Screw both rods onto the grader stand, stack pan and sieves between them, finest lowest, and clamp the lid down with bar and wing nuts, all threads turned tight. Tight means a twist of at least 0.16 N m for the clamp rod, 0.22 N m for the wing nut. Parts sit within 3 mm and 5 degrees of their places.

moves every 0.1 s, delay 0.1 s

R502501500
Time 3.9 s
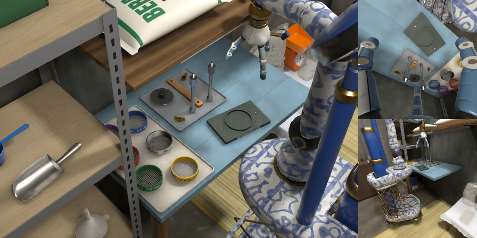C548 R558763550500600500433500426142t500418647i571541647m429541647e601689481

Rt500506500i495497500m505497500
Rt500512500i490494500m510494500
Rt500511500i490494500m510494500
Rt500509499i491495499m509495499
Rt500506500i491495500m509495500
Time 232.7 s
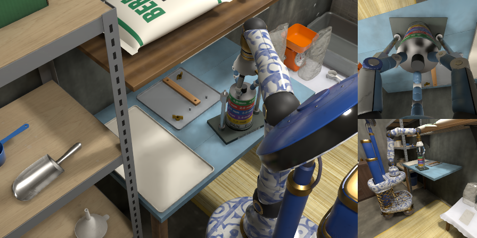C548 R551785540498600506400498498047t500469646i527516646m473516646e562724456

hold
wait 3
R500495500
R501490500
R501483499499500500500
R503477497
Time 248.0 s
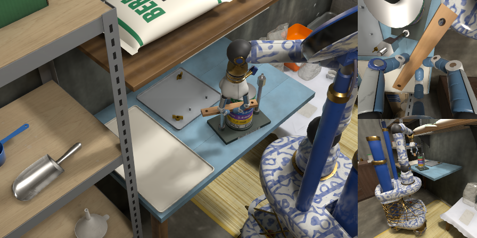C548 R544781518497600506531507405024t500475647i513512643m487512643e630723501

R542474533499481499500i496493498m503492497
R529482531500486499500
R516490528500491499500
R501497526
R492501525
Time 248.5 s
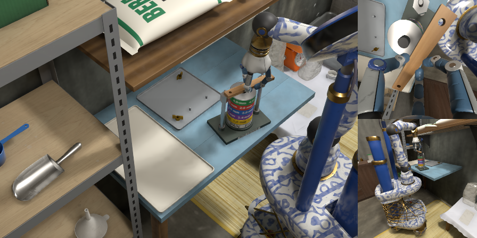C548 R556773531496600504551505414024t500475647i513512644m487512643e638725498

R490502520
R493502515
hold
R501501502
hold
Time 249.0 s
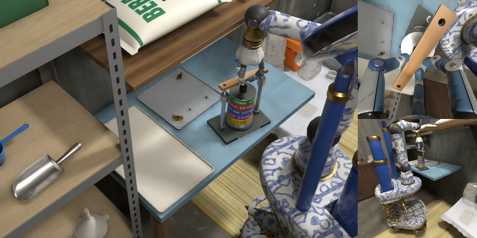C548 R552774539497600504551505414024t500475647i513512644m487512643e631723502

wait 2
R503502498501499500500
R504503497502499499500
R504504498
R503504499501500500500
R502505500
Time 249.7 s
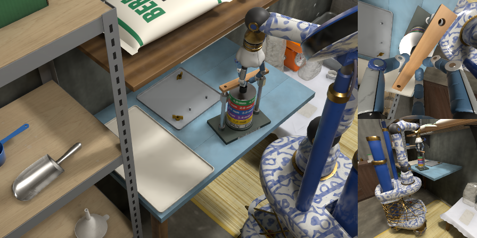C548 R553775538498600506552506415024t500475647i513512644m487512643e632723501

R502506499
R501507500
R501506500
R502506500
R502507499
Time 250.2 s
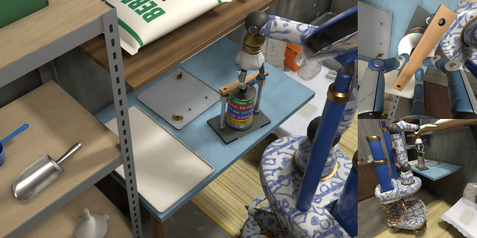C548 R553778538498600506552507415024t500475647i513512644m487512643e632723501

R502506500
R502505500
R502505500
R502504499
hold
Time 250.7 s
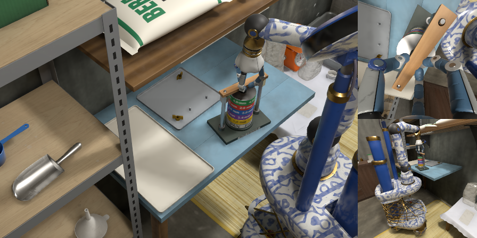C548 R553781538498600506552507415024t500475647i513512644m487512643e633723501

R501501500
hold
hold
R502501500t500510496i497494497m503495498
Rt500504499i499497499m501497500
Rt500499500i501500500m499500500
Rt500499500i501501500m499501500
Rt500499500i502501501m498501500
Rt500499499i502501500m498501500
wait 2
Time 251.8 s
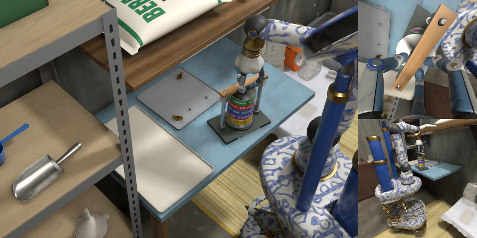C548 R553781538497600506552507415030t500472646i515514644m485514643e633723501

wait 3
R502496500
R502491500
R501486499i503500501m498499501
R500483499i505500502m496499502
R497484497499500498500i506500502m494500502
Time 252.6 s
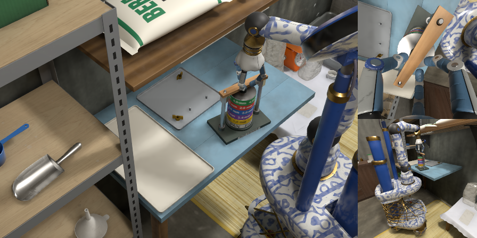C548 R552776538497600506552507415031t500472646i517514644m484514644e632723501

R495488495498500497500t500501500i505500502m495500502
R501493492497500498500m496500501
R511495491496500499500i502500501m497500501
R519497491497500500500
R520500492498500500500
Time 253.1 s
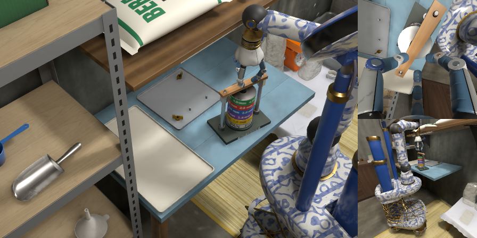C548 R553771535500600502552501414037t500473646i522514647m478513646e632723501

R515501494i501500500
R507501498499500500500
hold
hold
hold
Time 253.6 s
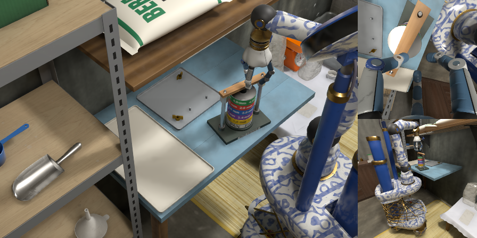C548 R558771533500600500552500414037t500473646i523514647m477513646e635724500

B499502491
B496506475
B494510457
B492513444
B492514438
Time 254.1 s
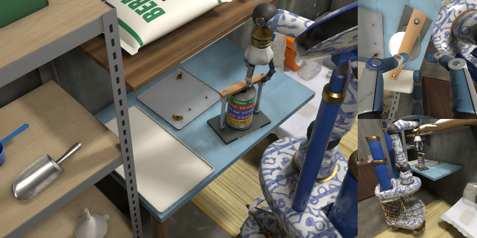C548 R560771537500600500542500409037t500473646i523514647m477513646e633724496

B492514437
B493512446
B494509460
B497504479
hold
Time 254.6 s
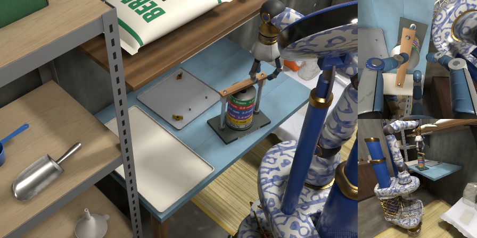C548 R565770539500600501526501404037t500473646i523514647m477513646e629724490

hold
hold
hold
R493503491500505500500
R483505477500512499500
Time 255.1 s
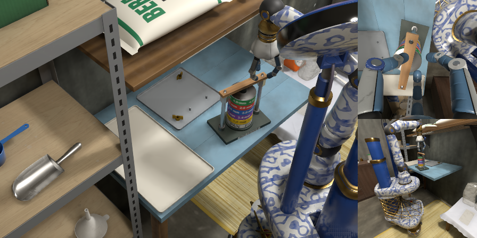C548 R564771540500600500524500403037t500473646i523514647m477513646e628723492

R473509465500518499500
R466514458500522499500
R464520456500524499500
R463525458500524500500
R463531462501524500500
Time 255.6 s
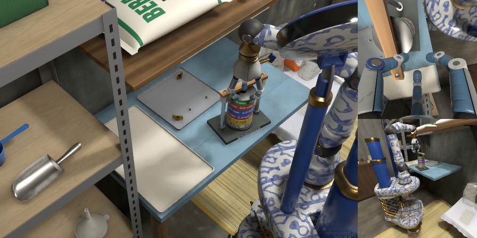C548 R549778521503600501489502401037t500473646i523514647m477513646e625723492

R462536467501524501500
R461539477500522502500
R459540488500519502500
R456539502500516501500
R454536514500512502500
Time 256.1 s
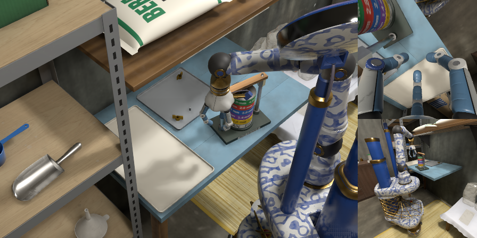C548 R527796508505600503452505412037t500473646i523514647m477513646e611723502

R456532527500508502500
R458529537500504502500
R461527545
R464525549500499501500
R468524552499497501500
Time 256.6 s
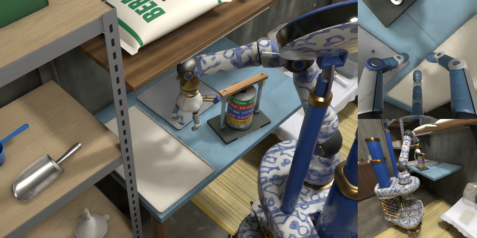C548 R503812527505600502444504417037t500473646i523514647m477513646e583734522

R472523552499495502500
R479519543500495502500
R486514532
R494508519501498501500
hold
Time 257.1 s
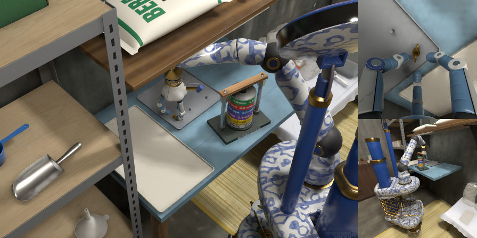C548 R493820545504600501449502414037t500473646i523514647m477513646e573744533

R501501502
hold
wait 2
R501501503
R501501504
hold
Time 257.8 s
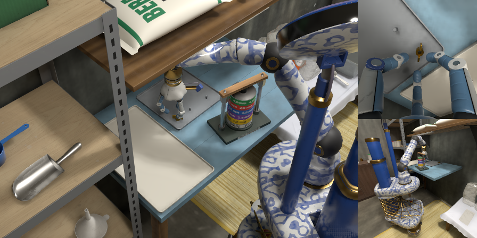C548 R493820545503600501450503414037t500473646i523514647m477513646e573744533

hold
hold
R498505499500505500500t500504500i496497500m503498500
R496508498499510500500m504498500
R496510498499510500500t500504500i496497500m504498500
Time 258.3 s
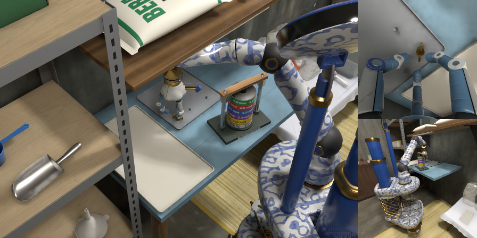C548 R492822545503600501444503417032t500476646i521512647m479512646e572745533

R498510500500507500500i497499499m502499499
R500509500500504500500t500505498i493496497m507496497
R501507500t500501500i498499500m502499500
R501504501t500504499i494497498m505497498
Rt500499502i502501502m498501502
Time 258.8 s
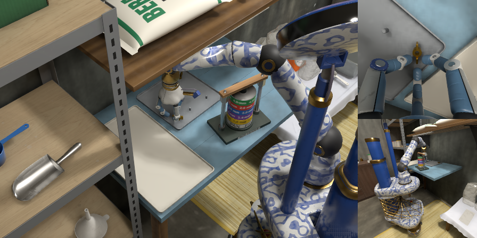C548 R491825544504600500438503422022t500480646i516509646m484509645e570746533

Rt500499501
hold
Rt500503500i498499500m501499500
Rt500505500i495497500m504498500
Rt500505500
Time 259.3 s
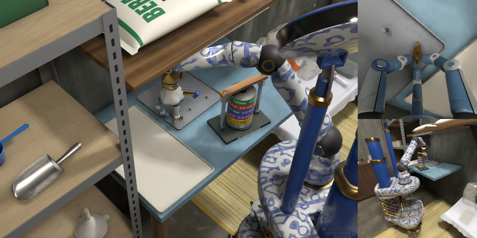C548 R491825545504600500438502422022t500481647i516509647m483510646e570746533

Rt500505500i495497500m504498500
Rt500505500i495497500m504497500
Rt500505500i495497500m504497500
Rt500505500i495497500m504497500
Rt500505500i495497500m505498500
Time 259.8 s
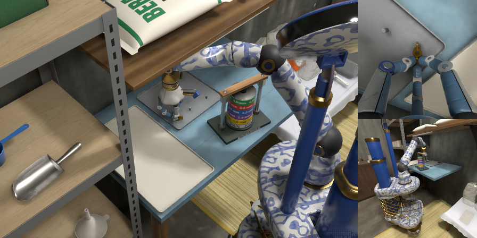C548 R491825545504600500438502422007t500489647i509505647m489506647e570746533

Rt500500499i499499499m505498500
Rt500499499m505498500
Rt500506497i493495496m504497497
Rt500515494i482490490m513493491
Rt500518491i478487485m517490487
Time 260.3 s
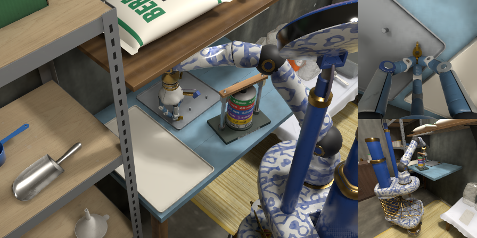C548 R491825545504600500438502422000t500491647i507505647m494503646e570746533

hold
hold
hold
Ri480486485
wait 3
R501500501
R501496501
R502491501
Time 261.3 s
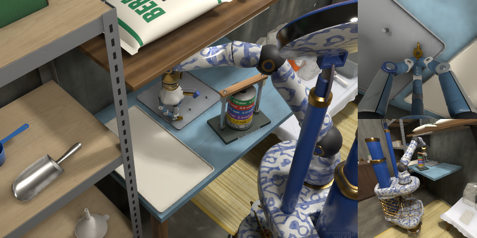C548 R491825544504600500438503422000t500492646i506505647m495503646e570746533

R502488501i481485485
R501489501
R501493501
hold
hold
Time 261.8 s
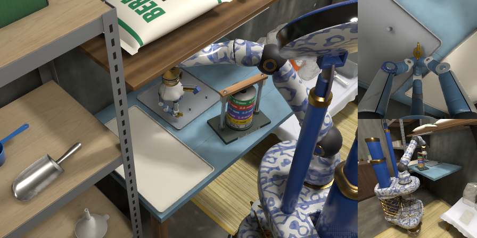C548 R491820544503600500438502422000t500492646i506505647m495503645e571745532

hold
hold
R511496491500510500500
R521490480501522500500
R532483468502534501500t500517490i480484484
R539480462501542501500t501519489i478482482m519489486
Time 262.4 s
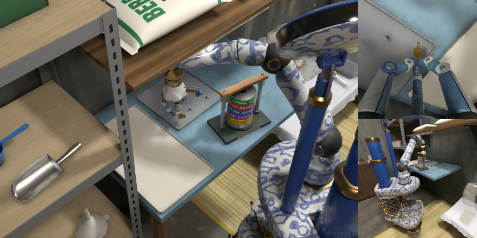C548 R496817539503600501423503436000t500492646i506505647m495503645e579737525

R544477458501545501500t501520487i475481478m521488483
R545476459501547501500t501521486i474480477m522487482
R546476460500548501500
R547476464500548502500m521488483
R547476473500547502500
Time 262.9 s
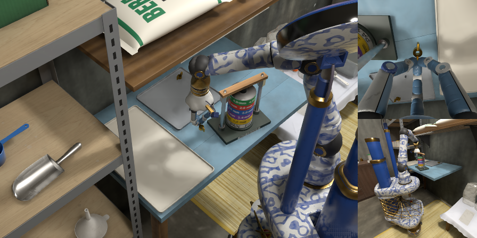C548 R519805517501600503401500515000t500492646i506505647m496503645e603724506

R548474484499547501500
R548472502498546501500
R548470516499544501500
R546470529499541501500
R546470536498539501500
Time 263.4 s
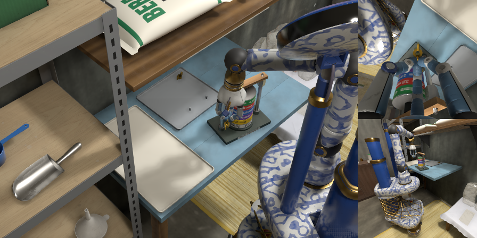C548 R541792514498600503437497578000t500492646i506505647m496503645e623723496

R547470539498537501500
R548471537499535501500
R549473536499535502500e513505487
R548475533499533502500t501521487i475479477m520488484
R543479530499528501500
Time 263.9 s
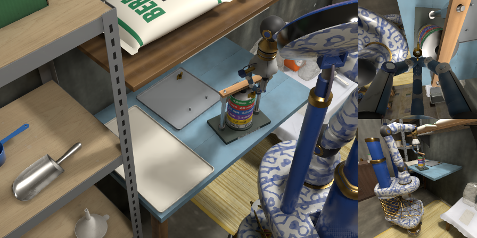C548 R567775533494600501505499600000t500492646i506505647m496503645e637726484

R533484526499522501500
R516493524500514500500
R501501523500506499500
R494505519500502499500t501519488i478480480m517490487
R494504514t501515491i482482484m513493491
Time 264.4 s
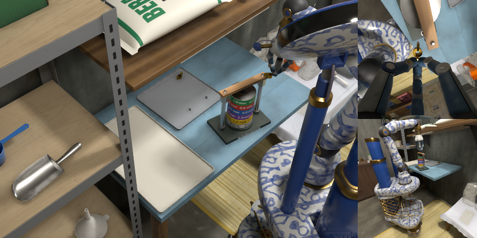C548 R576770545493600502532500595000t500492646i506504647m495503645e634725485

R497503508t501516490
Rt501516490
Rt501517490
hold
R501501502
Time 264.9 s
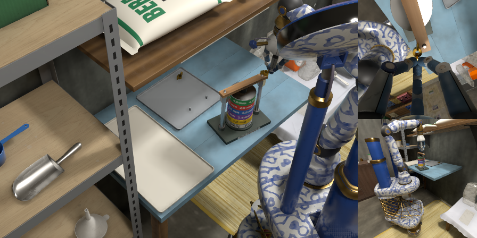C548 R575770547494600502532500595000t500492646i506504647m495503645e633725487

R500502504t501517490m512493492
R500503506500500501500
R499504507
R499503507
R498503507500500501500
R499504507t501517490
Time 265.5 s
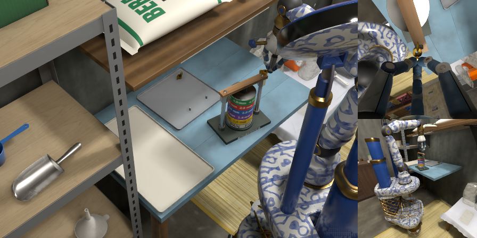C548 R574771549493600502532500595000t500492646i506504647m495503645e631724488

R499504506t501517490i481482484
R499504505t501517490
R500504503t501517490
R501505502t501517490
R501505502t501517490m511493493
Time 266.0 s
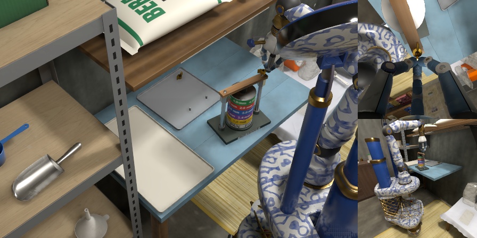C548 R573773551492600502532500595000t500492646i506504647m495503645e631724489

R501505502t501517490
R501504502t501517490
R501504501t501517490i481482483
R501505501t501517490
R501501502t501518489i480481482m513493491
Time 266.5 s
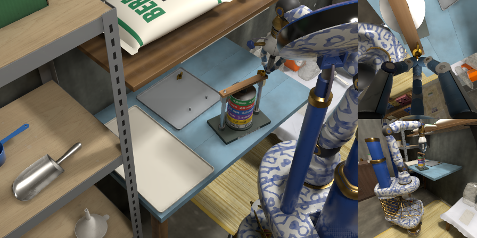C548 R573774551492600503532500595000t500492646i506504647m495503645e631724488

Rt502519488i479481481m514492490
Rt502519488
Rt502519489
Rt502519489
Rt502519488m513492491
Rt502518490i481482483m511494493
Rt502518489
R502503501499503501500t502518489
R502503499498516501500t502518489
